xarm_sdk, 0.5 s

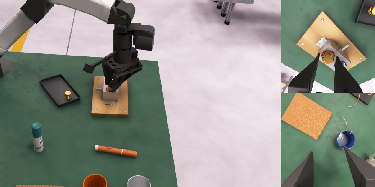R 347 -316 107, 34 19 -92, 77 -62 16, 75. L 487 256 72, 6 5 -100, -67 74 0, 39. Camera 613 -622 776, -2 77 -63, 99 12 11
right.set_servo_cartesian([346.5, -315.6, 106.9, 170.4, -21.1, 54.5])
right.set_gripper_position(850)
left.set_servo_cartesian([487.0, 256.1, 72.5, -179.8, 4.1, -137.6])
left.set_gripper_position(443)

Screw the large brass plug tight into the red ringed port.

right.set_servo_cartesian([346.5, -315.5, 106.9, 170.4, -21.1, 54.5])
left.set_servo_cartesian([488.6, 255.1, 72.4, -180.0, 4.4, -79.7])
